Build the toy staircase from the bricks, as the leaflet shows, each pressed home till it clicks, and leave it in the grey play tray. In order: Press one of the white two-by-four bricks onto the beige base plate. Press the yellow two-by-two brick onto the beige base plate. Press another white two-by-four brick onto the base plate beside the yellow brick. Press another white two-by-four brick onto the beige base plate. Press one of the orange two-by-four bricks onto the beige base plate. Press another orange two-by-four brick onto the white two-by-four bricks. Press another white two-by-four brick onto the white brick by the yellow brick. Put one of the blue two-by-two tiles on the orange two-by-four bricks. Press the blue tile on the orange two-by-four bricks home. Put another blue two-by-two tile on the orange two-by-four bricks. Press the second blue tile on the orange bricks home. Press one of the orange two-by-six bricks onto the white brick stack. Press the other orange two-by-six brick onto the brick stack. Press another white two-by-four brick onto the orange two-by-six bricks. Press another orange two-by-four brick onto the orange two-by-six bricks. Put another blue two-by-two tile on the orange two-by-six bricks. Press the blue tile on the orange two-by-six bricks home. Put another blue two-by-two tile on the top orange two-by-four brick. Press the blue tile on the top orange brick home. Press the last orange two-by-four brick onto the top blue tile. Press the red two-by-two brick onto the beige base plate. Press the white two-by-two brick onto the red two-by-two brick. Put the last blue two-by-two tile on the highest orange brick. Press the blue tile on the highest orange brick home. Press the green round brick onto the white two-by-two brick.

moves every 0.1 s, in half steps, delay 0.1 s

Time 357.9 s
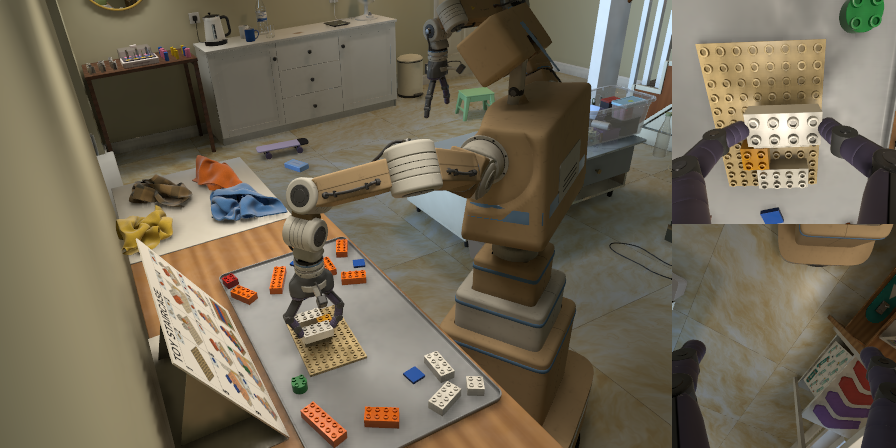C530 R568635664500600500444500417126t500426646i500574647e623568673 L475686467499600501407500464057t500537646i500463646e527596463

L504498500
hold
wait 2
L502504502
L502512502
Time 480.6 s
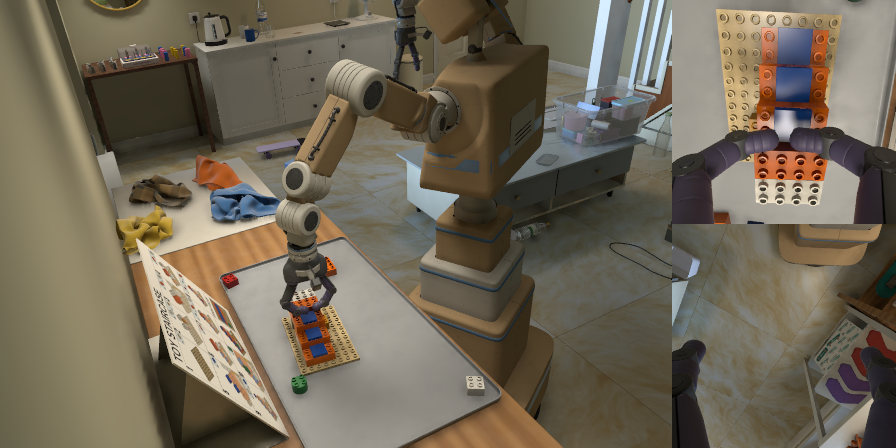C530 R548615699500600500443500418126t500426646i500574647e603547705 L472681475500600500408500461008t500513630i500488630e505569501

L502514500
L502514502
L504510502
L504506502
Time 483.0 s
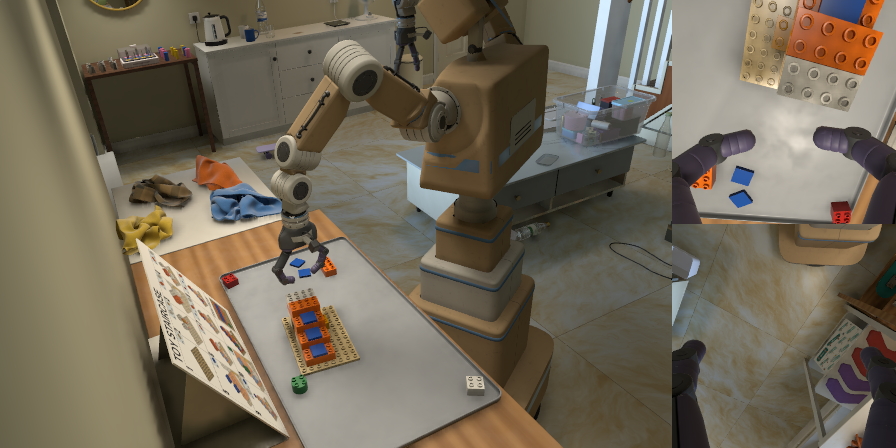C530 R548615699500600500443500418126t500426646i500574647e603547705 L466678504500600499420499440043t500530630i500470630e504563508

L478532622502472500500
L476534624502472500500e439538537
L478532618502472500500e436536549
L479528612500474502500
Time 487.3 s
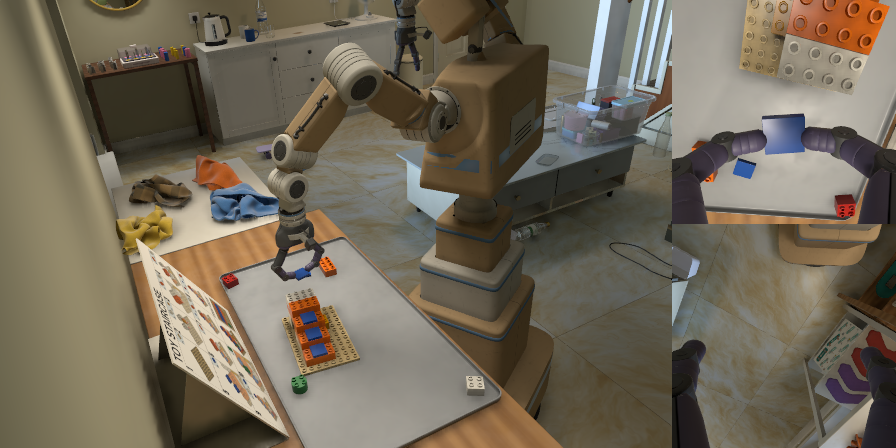C530 R548615699500600500443500418126t500426646i500574647e603547705 L466677501500600501416501446025t500521630i500479630e504564506

L517502420498520500500e501514486
L512510449498514500500e495518488
L508514475e493516491
L505510492e494510497
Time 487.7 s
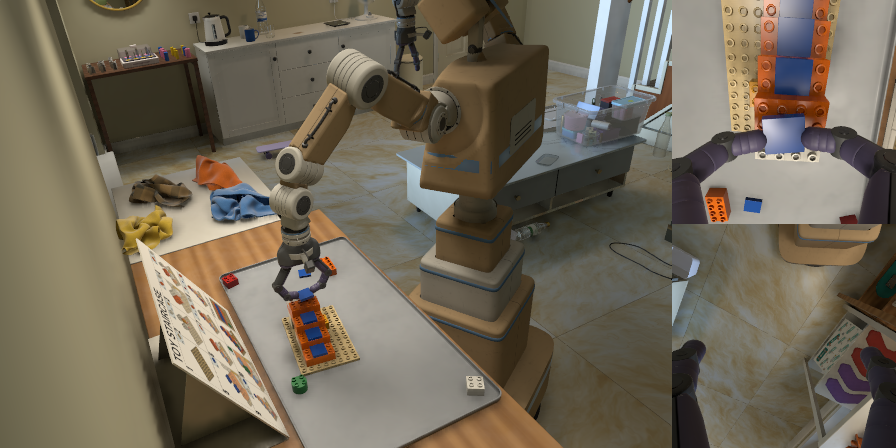C530 R548615699500600500443500418126t500426646i500574647e603547705 L469678483500600500408500461025t500521630i500479630e505567503

hold
hold
hold
hold
L498496500500510500500
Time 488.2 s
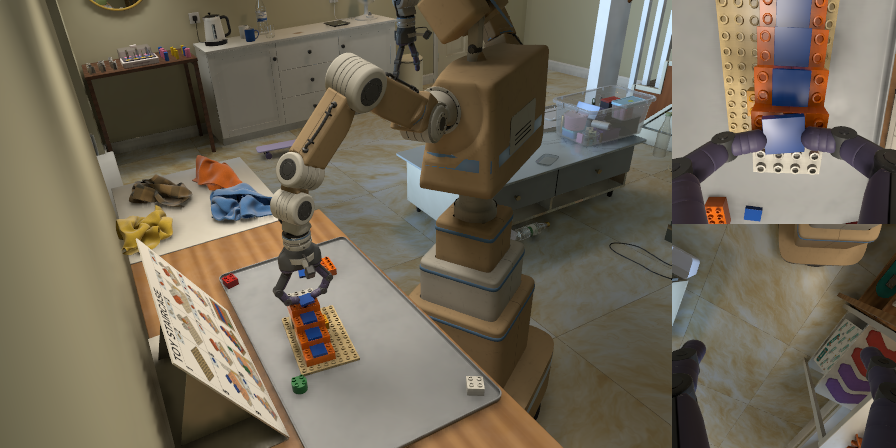C530 R548615699500600500443500418126t500426646i500574647e603547705 L469679482500600500408500461025t500521630i500479630e505567503

L494496500500518500500
L496498500500514500500
hold
hold
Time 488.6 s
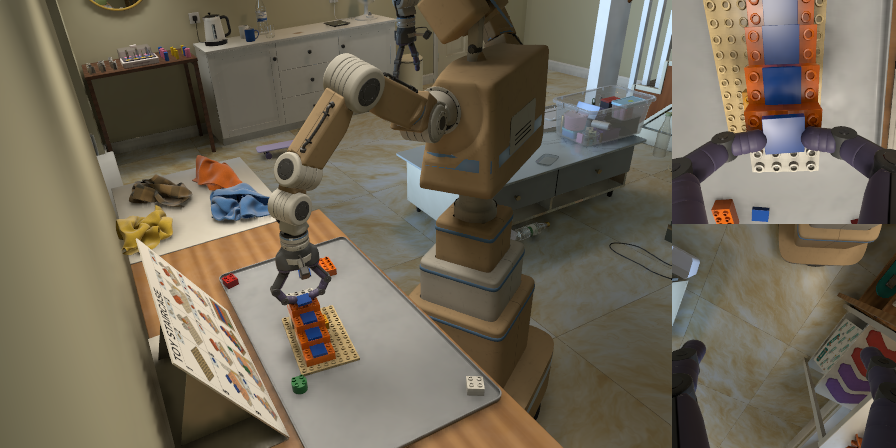C530 R548615699500600500443500418126t500426646i500574647e603547705 L468679482500600500405500469025t500521630i500479630e504567503

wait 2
L504498500
hold
L502500500
L502500502
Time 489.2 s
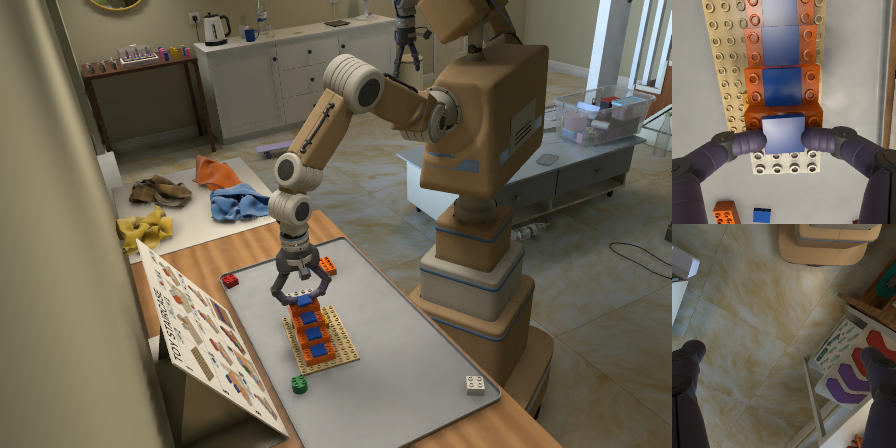C530 R548615699500600500443500418126t500426646i500574647e603547705 L468680482500600500405500469025t500521630i500479630e504567503

L502502502
L504504500
L504504500
hold
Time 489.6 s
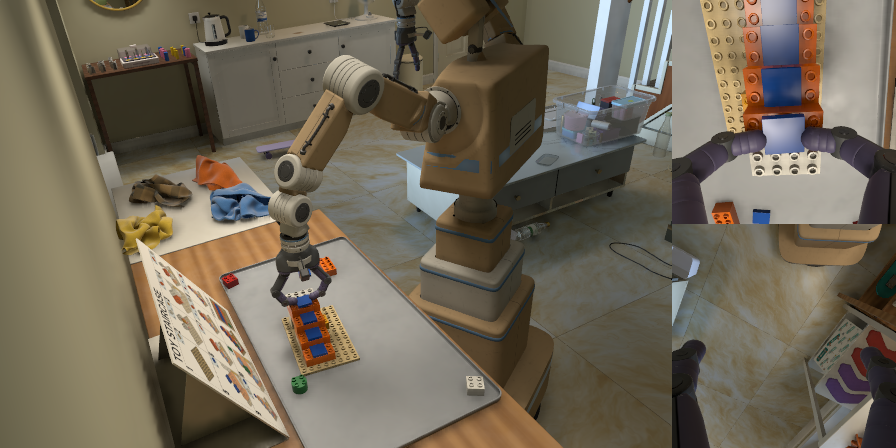C530 R548615699500600500443500418126t500426646i500574647e603547705 L468680482500600500405500469025t500521630i500479630e504568503

hold
L504498500t500491496i500513495
L504494500t500500501i500501500
L504486500t500502500i500498500
L504482502t500505500i500496500
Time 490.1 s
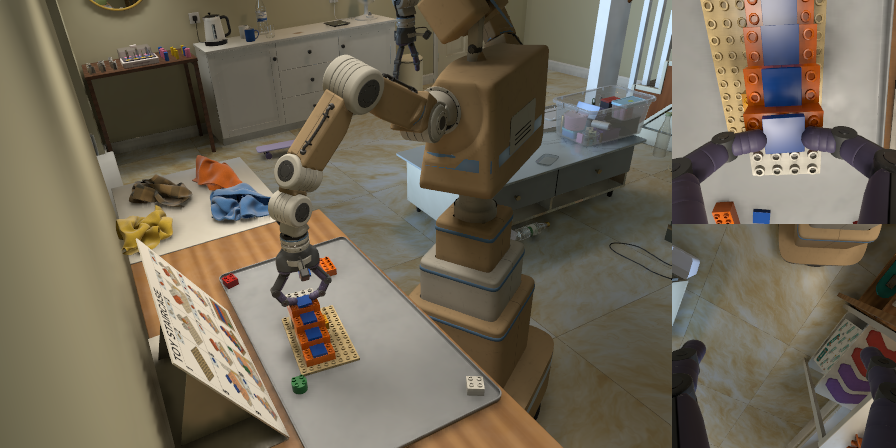C530 R548615699500600500443500418126t500426646i500574647e603547705 L468680482500600500405500469026t500522631i500479630e504568503

L514484505t500505499i500495500
L527490508
L527498508
L519504506
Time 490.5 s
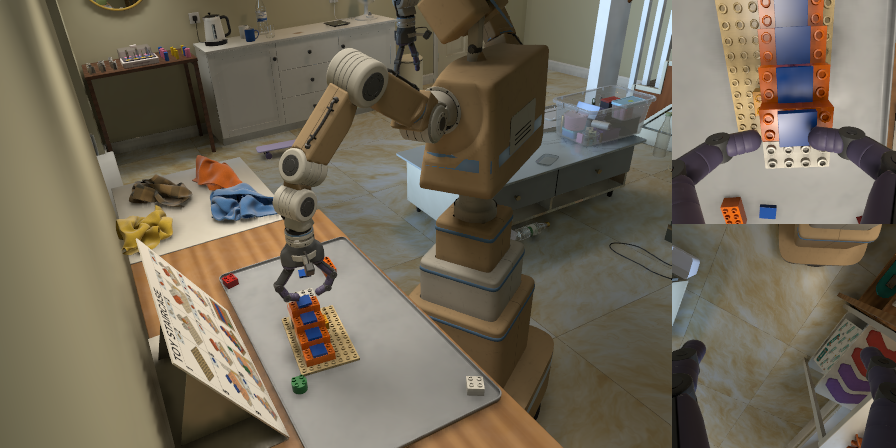C530 R548615699500600500443500418126t500426646i500574647e603547705 L472678483500600499405500469035t500526630i500475630e506565504

L510512503
L506518501
L504518500t500500501
L506518501
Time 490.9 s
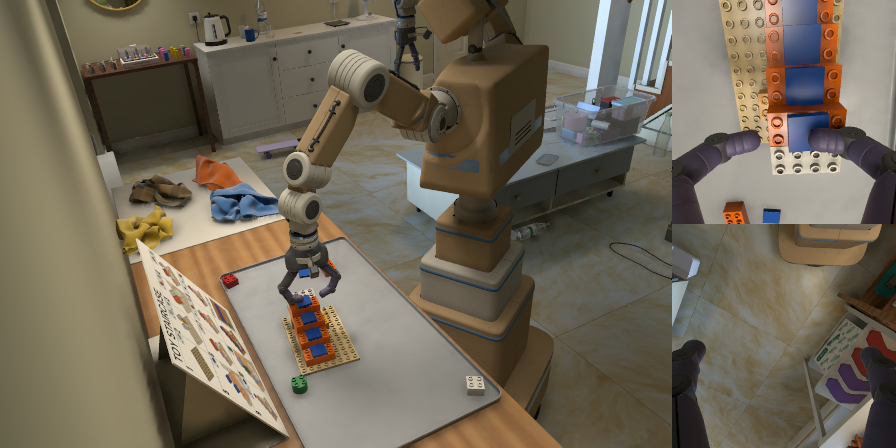C530 R548615699500600500443500418126t500426646i500574647e603547705 L472680483500600499405500469035t500526628i500475630e506566503

Lt500501504
L508508501
L508478501t500502505
L508452501t500502506
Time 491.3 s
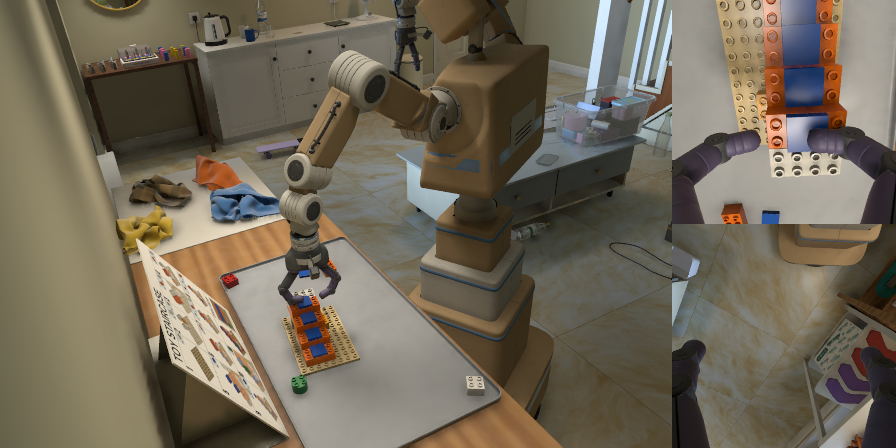C530 R548615699500600500443500418126t500426646i500574647e603547705 L472680483499600499405499469035t500526628i500475630e506566503

L504456500t500501502
L502476502t500500499
Lt500499498
hold
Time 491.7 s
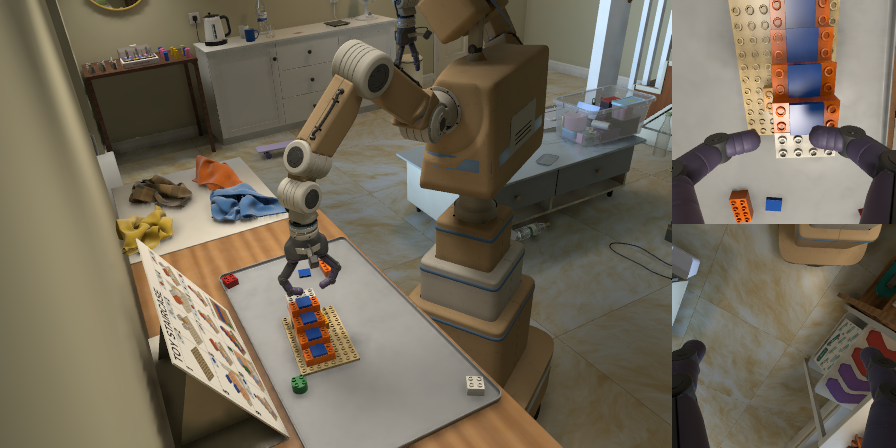C530 R548615699500600500443500418126t500426646i500574647e603547705 L473674484500600500405500469036t500527631i500475630e508562505

Li500499501
Lt500505505i500494506
Lt500517513i500479515
Lt500534516i500463516
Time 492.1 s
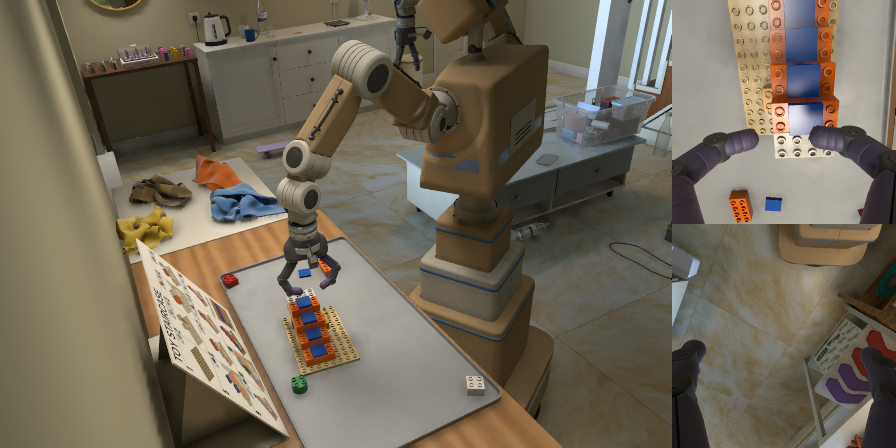C530 R548615699500600500443500418126t500426646i500574647e603547705 L473674483500600500405500469049t500533636i500467637e508562505

Lt500536511i500460510
Lt500530502
Lt500516499i500487499
hold
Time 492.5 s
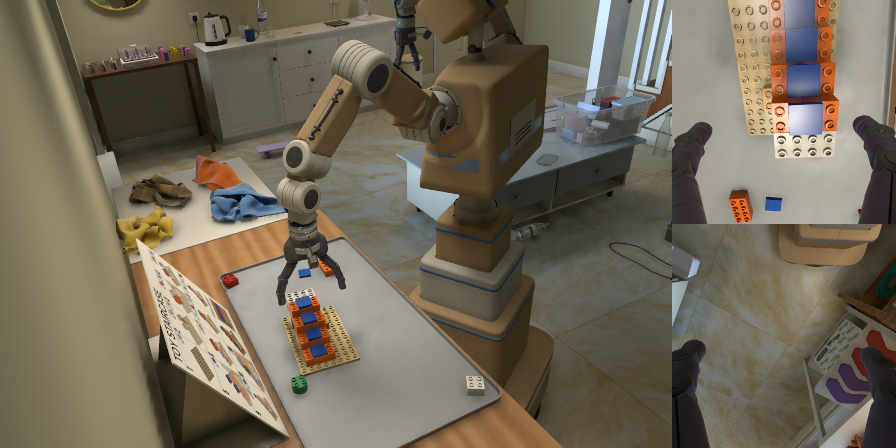C530 R548615699500600500443500418126t500426646i500574647e603547705 L473674483500600500405500469126t500573646i500427647e508562505

hold
L505490514t500495500i500505500
L507484532500498502500t500488500i500511500
L507488564t500488500i500511500
L508498592500498500500t500490499i500510499
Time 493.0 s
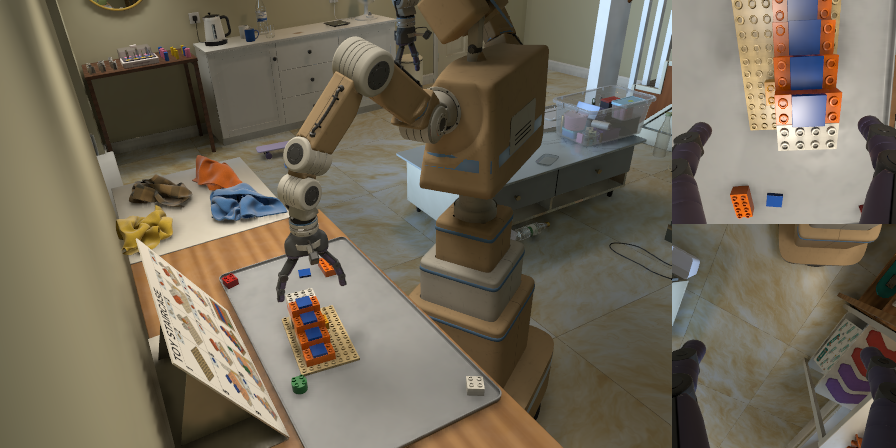C530 R548615699500600500443500418126t500426646i500574647e603547705 L473673487500600500405500468120t500568647i500432647e509560506

L509514610502498498500t500494499i500510499
L510526616502496500500t500495500i500510500
L512534615t500495500i500512500e461514519
L511536613500498500500t500494500i500512500
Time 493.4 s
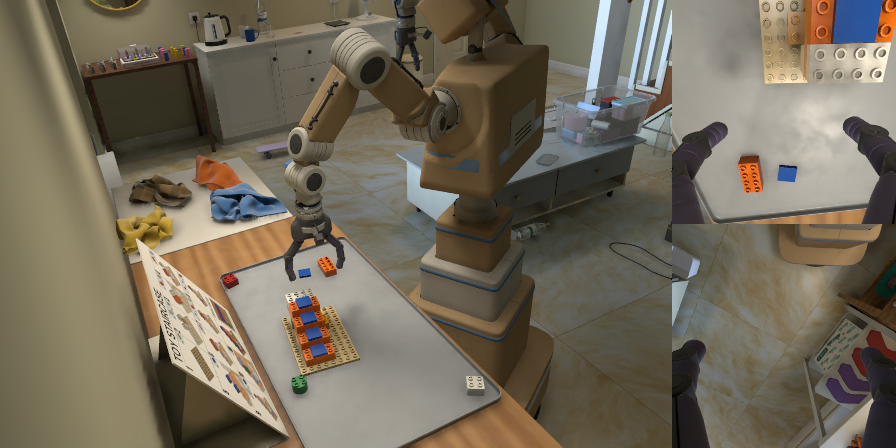C530 R548615699500600500443500418126t500426646i500574647e603547705 L474676509500600500406500466096t500558646i500445647e507558510

L511538611500498500500t500492500i500511500
L511534603502496500500t500492500i500512500
L509532590t500492500i500512500
L508526568t500492500i500505500e454530532
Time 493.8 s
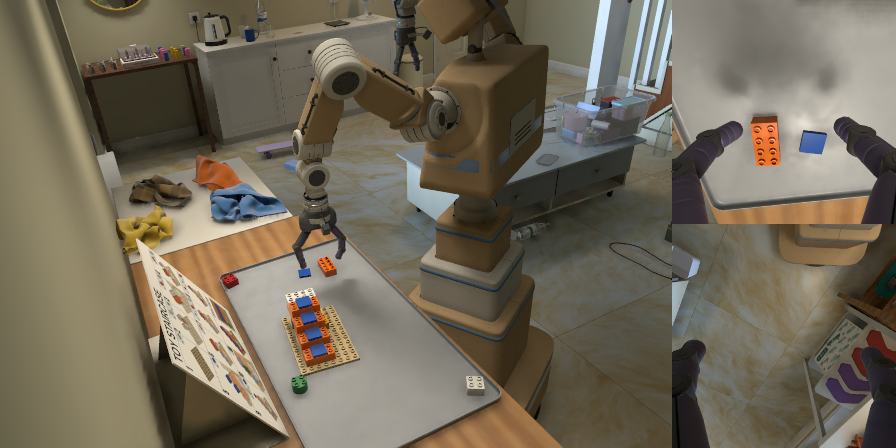C530 R548615699500600500443500418126t500426646i500574647e603547705 L476684532500600499407500464074t500549646i500459647e496564515

L506520544t500492500i500505500
L504516526t500492500
L503508512t500498500i500506499
Lt500489498i500519495
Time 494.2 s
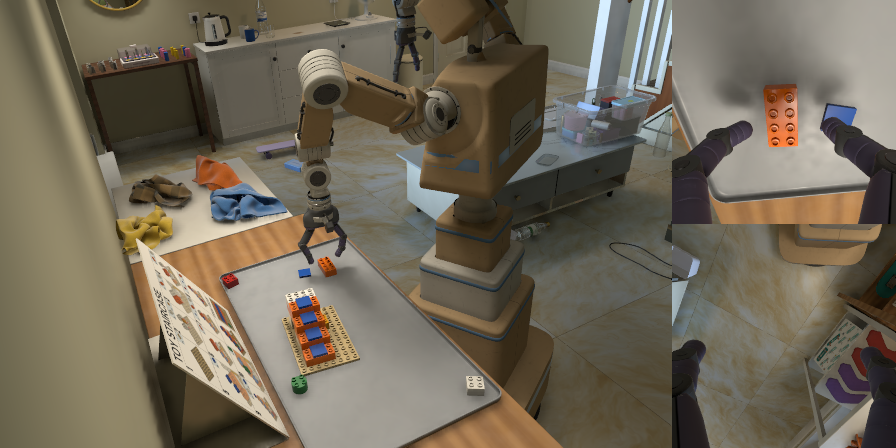C530 R548615699500600500443500418126t500426646i500574647e603547705 L477690543500600499407500464056t500539646i500466647e488569521

Lt500497499i500504499
Lt500488498i500512497
Lt500501501i500490502
Li500491502
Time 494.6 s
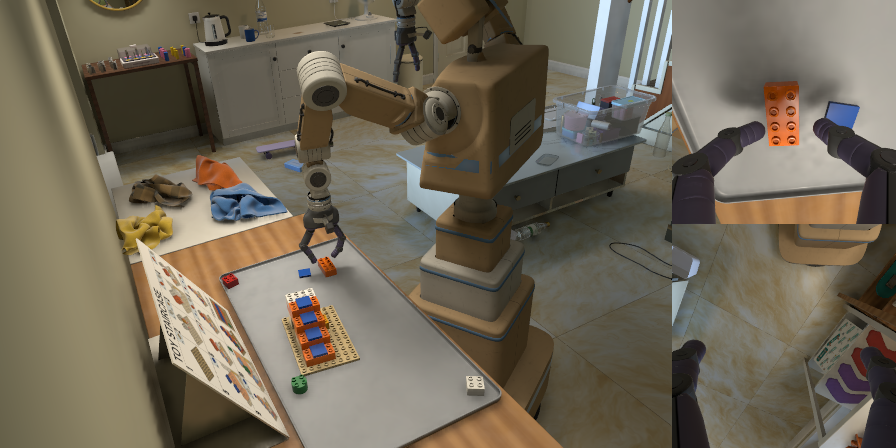C530 R548615699500600500443500418126t500426646i500574647e603547705 L477690543500600500407500464039t500532645i500477645e488570521

hold
hold
L502508500
L502522500
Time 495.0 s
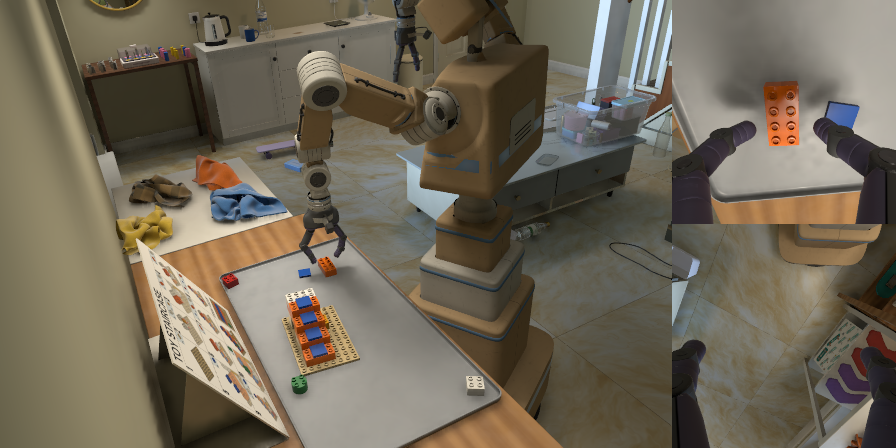C530 R548615699500600500443500418126t500426646i500574647e603547705 L477690543500600500407500464048t500533646i500468646e488570520

L504526500
L504518500
L502510500
hold
